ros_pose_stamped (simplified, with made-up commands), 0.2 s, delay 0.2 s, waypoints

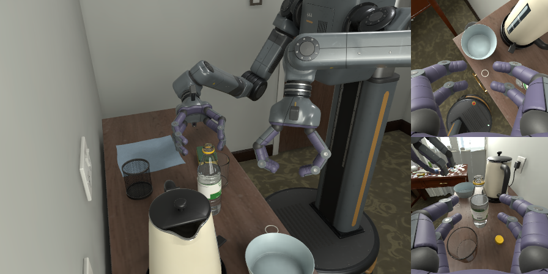R 620 236 175, 9 95 -30, 100 -10 0, 83, tips 22 -51 176, 22 51 176, -22 51 176, -22 -51 176. L 484 472 191, 25 38 -89, 82 -58 -2, 46, tips 22 33 156, 22 -32 156, -22 -32 156, -22 32 156. Camera 831 1007 640, -24 -84 -49, -96 29 -3
right_pose: {position: {x: 0.6199, y: 0.2358, z: 0.1746}, orientation: {x: -0.598, y: -0.541, z: -0.437, w: 0.399}}
right_gripper: {position: 0.0830}
right_thumb: {thumb_x: 0.0221, thumb_y: -0.0512, thumb_z: 0.1757}
right_index: {index_x: 0.0221, index_y: 0.0511, index_z: 0.1760}
right_middle: {middle_x: -0.0221, middle_y: 0.0511, middle_z: 0.1760}
right_ring: {ring_x: -0.0221, ring_y: -0.0512, ring_z: 0.1762}
left_pose: {position: {x: 0.4844, y: 0.4723, z: 0.1912}, orientation: {x: -0.865, y: -0.446, z: -0.202, w: 0.114}}
left_gripper: {position: 0.0459}
left_thumb: {thumb_x: 0.0221, thumb_y: 0.0328, thumb_z: 0.1561}
left_index: {index_x: 0.0221, index_y: -0.0323, index_z: 0.1555}
left_middle: {middle_x: -0.0221, middle_y: -0.0323, middle_z: 0.1555}
left_ring: {ring_x: -0.0221, ring_y: 0.0323, ring_z: 0.1555}

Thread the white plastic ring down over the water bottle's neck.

right_pose: {position: {x: 0.6214, y: 0.2564, z: 0.1650}, orientation: {x: -0.594, y: -0.541, z: -0.440, w: 0.402}}
right_gripper: {position: 0.0833}
right_thumb: {thumb_x: 0.0221, thumb_y: -0.0515, thumb_z: 0.1761}
right_index: {index_x: 0.0221, index_y: 0.0514, index_z: 0.1751}
right_middle: {middle_x: -0.0221, middle_y: 0.0514, middle_z: 0.1751}
right_ring: {ring_x: -0.0221, ring_y: -0.0524, ring_z: 0.1761}
left_pose: {position: {x: 0.5000, y: 0.4730, z: 0.1134}, orientation: {x: -0.849, y: -0.482, z: -0.188, w: 0.109}}
left_gripper: {position: 0.0466}
left_thumb: {thumb_x: 0.0221, thumb_y: 0.0327, thumb_z: 0.1552}
left_index: {index_x: 0.0221, index_y: -0.0334, index_z: 0.1556}
left_middle: {middle_x: -0.0221, middle_y: -0.0334, middle_z: 0.1556}
left_ring: {ring_x: -0.0221, ring_y: 0.0334, ring_z: 0.1556}
